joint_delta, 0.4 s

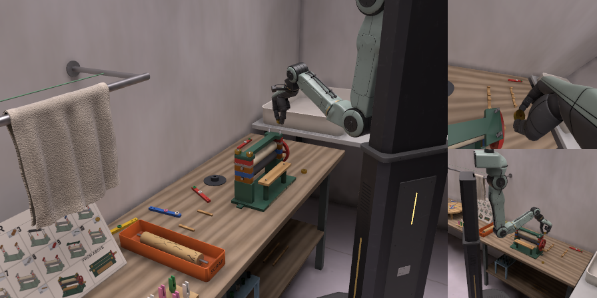R joints -15 -1 117 -10 -80 15, 545 104 270, 1 -1 -100, 100 -3 1, 9, tips 20 36 148, 21 76 150, 8 54 76, -13 51 68. Torso joints 829. Base. Camera -1041 852 866, 88 -27 -39, -31 -95 -3

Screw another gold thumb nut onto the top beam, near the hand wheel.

R427515467462504567491t502514496i502486496m500500500r500500500 B500500500
